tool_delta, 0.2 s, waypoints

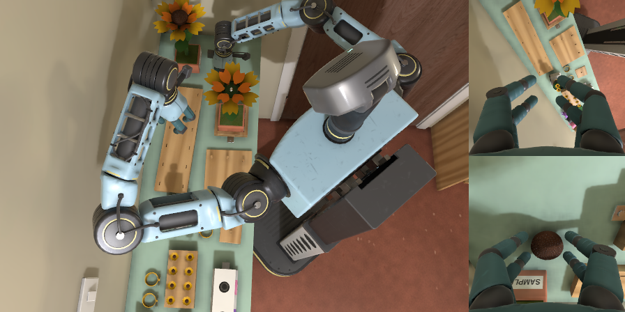R -41 1254 717, -7 100 0, -5 0 -100, 54, tips 19 -35 131, 19 35 131, -19 35 131, -19 -35 131. L -145 867 364, 0 100 0, 83 0 -55, 30, tips 19 23 131, 19 -23 131, -19 -23 131, -19 23 131. Base. Camera 1284, 0 95 30, 100 0 0

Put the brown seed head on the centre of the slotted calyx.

R500500500500500500495t500506500i500494500m500494500r500506500 L500500500500500500499i500500500m500500500r500500500 B500500500
